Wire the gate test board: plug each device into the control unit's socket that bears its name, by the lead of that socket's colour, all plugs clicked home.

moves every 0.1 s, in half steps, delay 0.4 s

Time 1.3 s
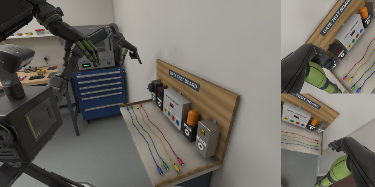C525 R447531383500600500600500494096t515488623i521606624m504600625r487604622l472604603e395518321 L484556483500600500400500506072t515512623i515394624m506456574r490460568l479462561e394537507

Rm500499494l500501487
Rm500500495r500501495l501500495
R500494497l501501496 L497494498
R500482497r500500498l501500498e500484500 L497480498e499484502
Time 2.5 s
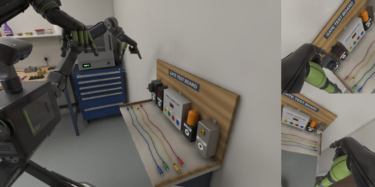C525 R447521383500600500600500494072t515488623i515606624m506544574r490540566l479539560e395509321 L484546483500600500400500506072t515512623i515394624m506456574r490460566l479461560e394528507

R497466498e502460497 L497464498e499462504
R497478498e502468494 L497478498e498472506
hold
hold
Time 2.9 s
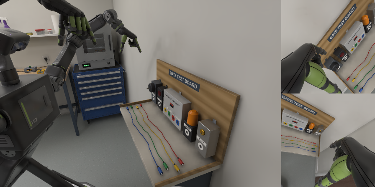C525 R447512383500600500600500494072t515488623i515606624m506544574r490540566l479539560e395500322 L484537483500600500400500506072t515512623i515394624m506456574r490460566l479461560e394519506

L497496498
hold
hold
B502499503
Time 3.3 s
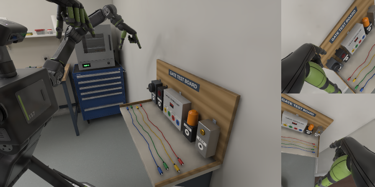C525 R447507383500600500600500494072t515488623i515606624m506544574r490540566l479539560e395494321 L484532483500600500400500506072t515512623i515394624m506456574r490460566l479461560e394513507

B507497514
B515495531
B523493547
B529491558
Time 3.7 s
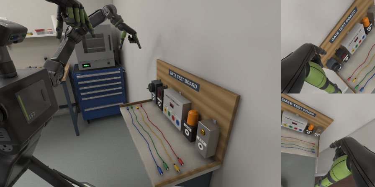C525 R447507383500600500600500494072t515488623i515606624m506544574r490540566l479539560e395494321 L484532483500600500400500506072t515512623i515394624m506456574r490460566l479461560e394513507

B533489565
B534489567
R500498497 B533490565
B529491557
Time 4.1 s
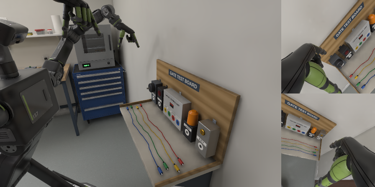C525 R452507389501600500600499503072t515488623i515606624m506544574r490540566l479539560e408494322 L481531491500600500400500498072t515512623i515394624m506456574r490460566l479461560e390513508

B522492546
B515495531
B507498515
hold
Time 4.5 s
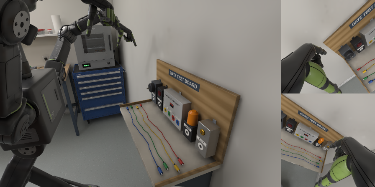C525 R469507402500600500597500522072t515488623i515606624m506544574r490540566l479539560e436494328 L476532508500600500402500478072t515512623i515394624m506456574r490460566l479461560e382513507

hold
hold
hold
hold
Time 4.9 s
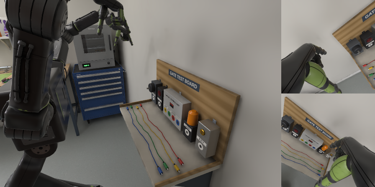C525 R474507411500600500595500532072t515488623i515606624m506544574r490540566l479539560e449494334 L471532517500600500405500468072t515512623i515394624m506456574r490460566l479461560e377513506

hold
hold
hold
R495498496
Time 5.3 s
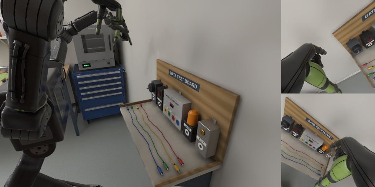C525 R473507411500600500595500532072t515488623i515606624m506544574r490540566l479539560e449494334 L470532517500600500405500468072t515512623i515394624m506456574r490460566l479461560e378513506

L497498498
L492500504500498500500
L482502514500494500500
L471504523500490500500
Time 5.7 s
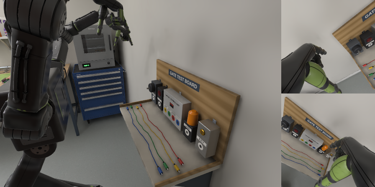C525 R474507411500600500595500532072t515488623i515606624m506544574r490540566l479539560e449494334 L471532517500600500405500468072t515512623i515394624m506456574r490460566l479461560e378513506

L459508532499488502500e468510507
L450512538497486500500e463514508
L442518542496482499500e456520510
L437528546494480501500e452530515
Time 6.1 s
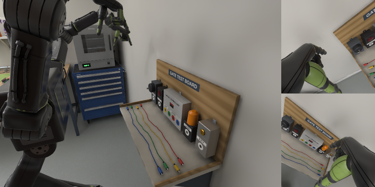C525 R474507411500600500595500532072t515488623i515606624m506544574r490540566l479539560e449494334 L469532519500600500406500466072t515512623i515394624m506456574r490460566l479461560e376514507

L434536546493482503500e451536517
L435546542490482503500e451544517
L437556536490482503500e453552518
L442566530489482505500e457560518
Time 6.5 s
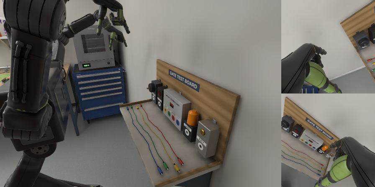C525 R474507411500600500595500532072t515488623i515606624m506544574r490540566l479539560e449494334 L459536528500600498410499456072t515512623i515394624m506456574r490460566l479461560e368517509

L449576520486486505500e463568520
L459584512487490508500e473570520
L473590503489494509500
L487594491490498510500e496584522
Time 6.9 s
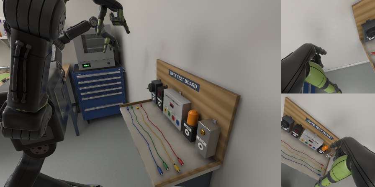C525 R474507411500600500595500532072t515488623i515606624m506544574r490540566l479539560e449494334 L445546538500600491417495444072t515512623i515394624m506456574r490460566l479461560e357527512

L501594478495502514500e509584521
R501498496 L515590469499508514500e525582523
L531582461504512515500
L542568452509516514500e558572519
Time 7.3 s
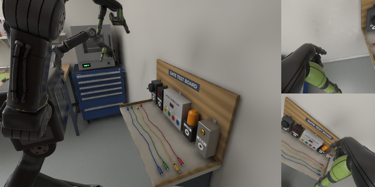C525 R473507411500600500595500532072t515488623i515606624m506544574r490540566l479539560e449494333 L436565541497598481423486438072t515512623i515394624m506456574r490460566l479461560e351543517

Re503496500 L550554447515518513500e564556514
L556534442520520510500e569542510
L560518437523522506500e581536507
L560504437525522506500e581522504
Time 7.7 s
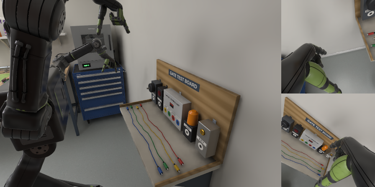C525 R473507411500600500595500532072t515488623i515606624m506544574r490540566l479539560e449494333 L438585536486597480422477442072t515512623i515394624m506456574r490460566l479461560e357562522

L557492438528520503500e583510498
L553482440528520498500e575500495
L548476441530518497500e569492493
L541472446528516495500e566488491
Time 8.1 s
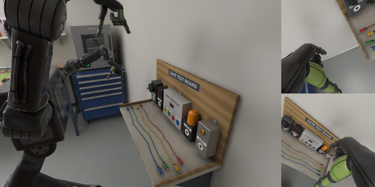C525 R474507411500600500595500532072t515488623i515606624m506544574r490540566l479539560e450494333 L450594525477597496416478450072t515512623i515394624m506456574r490460566l479461560e372572524

L535468451526514494500e556486491
L528470458522510494500e546486491
L520472465519508494500e540484489
L515478472515508496500e531486491
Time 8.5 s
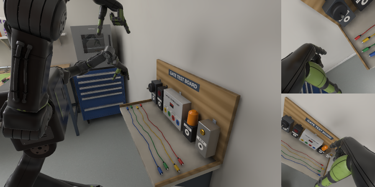C525 R474507411500600500595500532072t515488623i515606624m506544574r490540566l479539560e450494333 L463591513477595520410487459072t515512623i515394624m506456574r490460566l479461560e389573523

L511484478512506497500e518488496
L505490486
L502492494
L500498497500500500500
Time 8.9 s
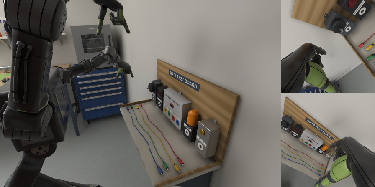C525 R474507411500600500595500532072t515488623i515606624m506544574r490540566l479539560e449494334 L470585505483591538406498465072t515512623i515394624m506456574r490460566l479461560e400570521

hold
L498498496
hold
hold
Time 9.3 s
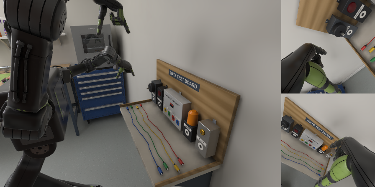C525 R474507411500600500595500532072t515488623i515606624m506544574r490540566l479539560e450494334 L472583502486589544405501467072t515512623i515394624m506456574r490460566l479461560e403568521

R498502503503500502500
R497506510508500506500
R496510516513500507500e504504498
R495512524517500510500e505504496
R491514530521500515500e511506495
R489518536526502519500e515508496
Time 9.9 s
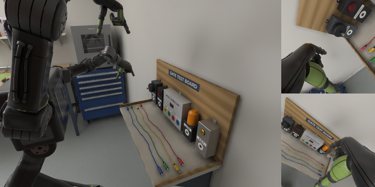C525 R474507412499600502595501532072t515488623i515606624m506544574r490540566l479539560e450494334 L472583502486589544405501467072t515512623i515394624m506456574r490460566l479461560e403568521

R487520542531504522500e516510494
R483520547533504529500e519512494
R479516549537506534500e522514494
R478514551538508540500e523516492
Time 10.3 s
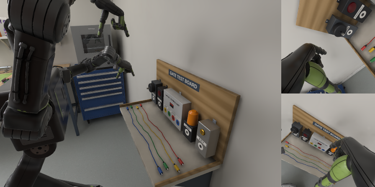C525 R472511419489598515595505532072t515488623i515606624m506544574r490540566l479539560e451495333 L472583502486589544405501467072t515512623i515394624m506456574r490460566l479461560e403568521

R475510551541512546500e523518492
R473504552542514555500e524520490
R472500549543518560500e527522490
R477492545544522569500e528522488
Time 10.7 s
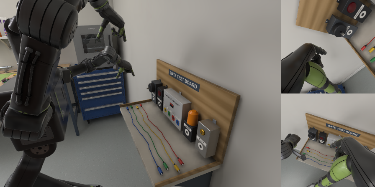C525 R467515431469586540593519531072t515488623i515606624m506544574r490540566l479539560e455498332 L472583502486589544405501467072t515512623i515394624m506456574r490460566l479461560e403568521

R486486539543524578500e529524487
R495482534541526584500e529526487
R507480527539528590500e529530487
R522480518538530594500e528530485
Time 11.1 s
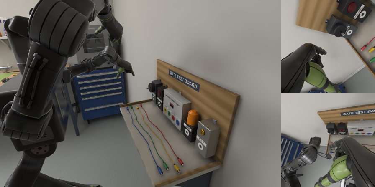C525 R461514444445550567582548531072t515488623i515606624m506544574r490540566l479539560e460502330 L472583502486589544405501467072t515512623i515394624m506456574r490460566l479461560e403568521

R537482510535532599500
R552488503534534603500
R568500495533536608500
R581514484532536609500
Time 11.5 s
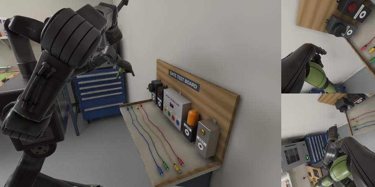C525 R462507453452482586539584539072t515488623i515606624m506544574r490540566l479539560e468509326 L472583502486589544405501467072t515512623i515394624m506456574r490460566l479461560e403568521

R590530474531538608500
R595550465531540608500e521536485
R594568455532542607500e521536485
R590584444532544602500e519536484
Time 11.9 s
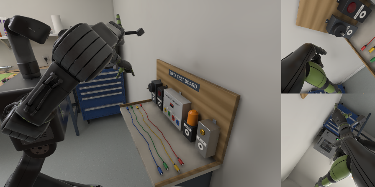C525 R476506453500446584487583554072t515488623i515606624m506544574r490540566l479539560e472513324 L472583502486589544405501467072t515512623i515394624m506456574r490460566l479461560e403568521

R583598436530548598500e518534486
R571610428528550594500e515534486
R557616420527552586500e512530487
R542622414526554580500e511530488
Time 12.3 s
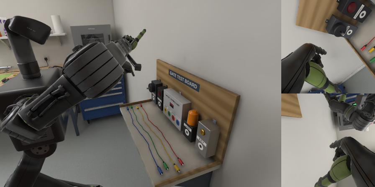C525 R500519445566457561454541579072t515488623i515606624m506544574r490540566l479539560e477521321 L472583502486589544405501467072t515512623i515394624m506456574r490460566l479461560e403568521

R528622409525556572500e509528487
R512616408520558564500e510528490
R501610407516558556500e509526491
R489602409514556549500e506524492
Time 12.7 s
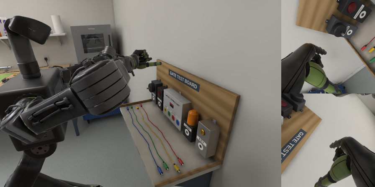C525 R516546428597507525475496597072t515488623i515606624m506544574r490540566l479539560e480529317 L472583502486589544405501467072t515512623i515394624m506456574r490460566l479461560e403568521

R481590410511554543500e504522491
R476576414507552535500e505520494
R472566419505548528500e505518494
R469556426504544522500e504516495
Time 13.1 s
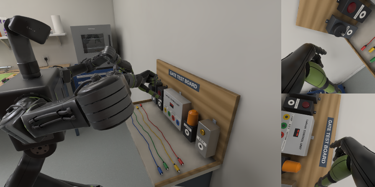C525 R519574406586551489524481595072t515488623i515606624m506544574r490540566l479539560e482535314 L472583502486589544405501467072t515512623i515394624m506456574r490460566l479461560e403568521

R470546436502538518500e502514497
R472536443498532513500
R476526451497528510500
R479520460499522509500
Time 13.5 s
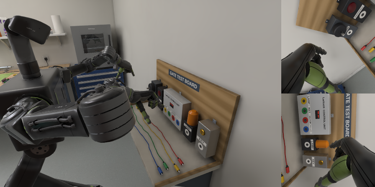C525 R512593385558572463564487575072t515488623i515606624m506544574r490540566l479539560e483541311 L472583502486589544405501467072t515512623i515394624m506456574r490460566l479461560e403568521

R482514470498516506500
R487508481498512503500
R493502490
hold
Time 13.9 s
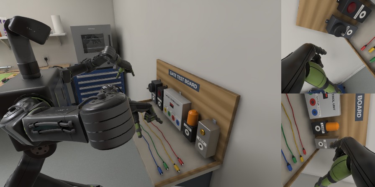C525 R507599374544576452579493561072t515488623i515606624m506544574r490540566l479539560e483543310 L472583502486589544405501467072t515512623i515394624m506456574r490460566l479461560e403568521

hold
hold
hold
hold
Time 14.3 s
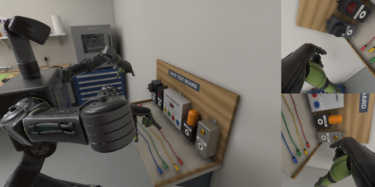C525 R505601371539577449583496556072t515488623i515606624m506544574r490540566l479539560e483544309 L472583502486589544405501467072t515512623i515394624m506456574r490460566l479461560e403568521

R497496498
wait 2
R505528489497498498500t500502501i500498501 L497540488510500503500t500498501i500502501e500498500
R515556479492496494500t500512501i500489501 L496586478519500504500t500488501i500511501e508516496
R519568474490496493500i500488501 L498604472523500506500i500512501e517536493
R519568474491496496500t500513501i500487500 L498602472523500506500t500487501i500513500e527544487
R518566476492496494500i500488500 L498600472521500505500i500512500e530546482
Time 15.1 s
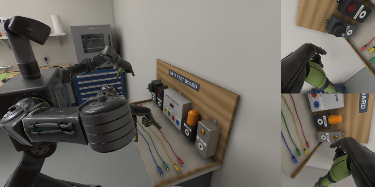C525 R504601371539577449583496556072t515488623i515606624m506544574r490540566l479539560e483544309 L472583502486589544405501467072t515512623i515394624m506456574r490460566l479461560e403568521

R515566476492496494500t500506498i500486500 L495602472521500505500t500494498i500514500e534548477
R514562478492496494500t500509499i500487500 L496598475521500505500t500491499i500513500
R510560483492496494500t500511500i500488500e504548498 L496596478521500505500t500489500i500512500
R505558489494496495500t500512500i500488500e504554501 L497590483518500506500t500488500i500512500
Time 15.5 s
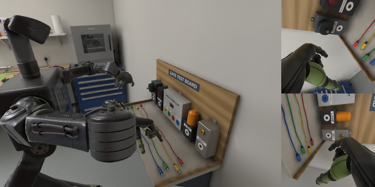C525 R509614366543571445581496559052t515501626i515592625m506544574r490540566l479539560e484551308 L472603498482580557405502467052t515499626i515408625m506456574r490460566l479461560e407574519

R502552494t500510500i500491500e502548504 L497578490515502503500t500490500i500510500e515524486
R498530499498498499500t500509500i500495500e500528503 L497546498t500491500i500505500e507522487
R497508500t500509500i500497500 L497512500502500501500t500491500i500503500
Rt501507499i501490498m500500499r500500499l500500499 Lt500498500i500505499
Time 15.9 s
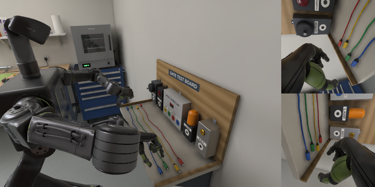C525 R512629361548566442579497561034t515511624i515575625m506544574r490540566l479539560e485560308 L471625493478569569406503467033t515489624i515425625m506456574r490460566l479461560e414585513

Rt500502500i499499500m500500501r499500500 Lt501486497i502518495m500500498r500499498l500500498
Rt500509498i500492498m500500499r500500499 Lt500496499i500503499m500500499r499500500l500501500
Rt501521494i502483493m500500497r500500497l500500498 L500498500t501484496i502511496m500500498r500500499l500500499
Rt500503500i500499500m500501500r501500500l501500500 Lt499503502i498490503m500500501r500500501l500500501
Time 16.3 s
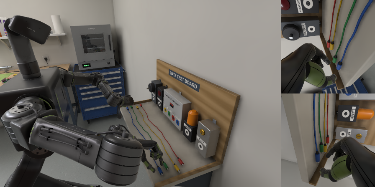C525 R513636361549564441578497562017t515523624i516567625m506544574r490540566l479539560e485567309 L471636492477564574405503468017t515477624i516433625m506457574r490460566l479461560e416590510

Rt499493502i498511503m500500502r500500501l500500501 L498496499
Rt499489503m500500502 L498496499
hold
Ri500502500 Lt500501500
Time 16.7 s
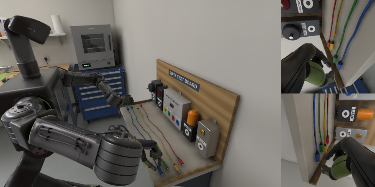C525 R513636361549564441578497562000t516535622i517555622m506544573r490540565l479539559e485567309 L471636492477564573405503468002t516467623i517444623m506456573r490460565l479461559e416590510

Li500499500
R500506500500502500500
R503520502500504500500
R508526503
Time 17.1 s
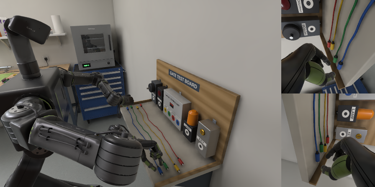C525 R513636361549564441578497562012t515528624i515566625m506544574r490540566l478539560e485567308 L471635492477564573405503468010t515471625i515436626m506456574r490460566l479461559e417590510

R508524503
R508518503500502500500
R509512504500508500500
R513508507500516500500
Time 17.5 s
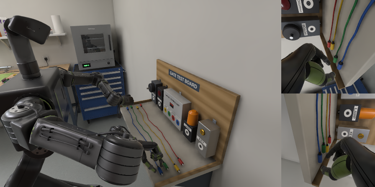C525 R514639361548564440579497561012t515528624i515566625m506544574r490540566l478539560e486569310 L471635492477564573405503468011t515472625i515435625m506456574r490460566l479461559e417590510

R515504511500526500500
R512500511500534500500
R507498510500536500500t501500500i500501500e512516548
R504496508500528500500e510508541
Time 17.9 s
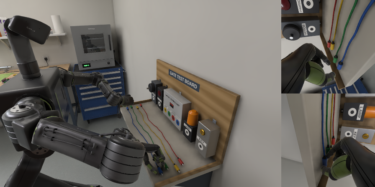C525 R516643362545564438582497557012t515528624i515566625m506544574r490540566l478539560e487571312 L471635492477564573405503468011t515472625i515435625m506456574r490460566l479461559e417590510

hold
hold
R498498499
hold
